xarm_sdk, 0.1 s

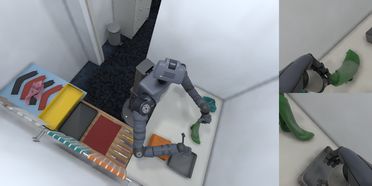R 564 -148 928, 0 0 -100, 88 47 0, 45, tips 15 17 124, 21 77 126, 4 77 125, -13 78 121, -27 80 109. L 539 149 990, 1 0 -100, -99 -14 -1, 0, tips 16 -36 124, 22 -52 126, 4 -49 126, -13 -47 122, -28 -49 110. Base. Camera 149 -477 2085, -18 35 -92, 73 68 12
right.set_servo_cartesian([564.3, -147.6, 927.8, -180.0, 0.0, 118.2])
right.set_gripper_position(401)
right.move_thumb(15.4, 16.7, 124.0)
right.move_index(20.9, 76.9, 125.6)
right.move_middle(4.4, 77.0, 124.9)
right.move_ring(-12.7, 78.2, 121.1)
right.move_little(-27.4, 79.7, 109.3)
left.set_servo_cartesian([539.4, 149.3, 989.7, -179.5, -0.1, -82.0])
left.set_gripper_position(0)
left.move_thumb(16.1, -36.5, 124.5)
left.move_index(21.6, -51.8, 125.7)
left.move_middle(4.0, -48.8, 126.2)
left.move_ring(-12.8, -46.8, 122.1)
left.move_little(-28.0, -49.1, 109.6)
base.move(0.0, 0.0, 0.0)

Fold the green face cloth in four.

right.set_servo_cartesian([564.2, -147.5, 928.0, -180.0, 0.0, 118.2])
right.set_gripper_position(398)
right.move_thumb(15.4, 17.3, 124.0)
right.move_index(20.9, 77.0, 125.6)
right.move_middle(4.4, 76.4, 124.9)
right.move_little(-28.2, 79.9, 109.2)
left.set_servo_cartesian([515.8, 149.6, 1016.9, -180.1, 0.1, -86.5])
left.move_thumb(22.1, -82.4, 96.2)
left.move_index(18.9, -26.7, 111.6)
left.move_middle(5.1, -34.3, 117.1)
left.move_ring(-12.8, -47.2, 122.0)
left.move_little(-27.7, -49.5, 109.6)
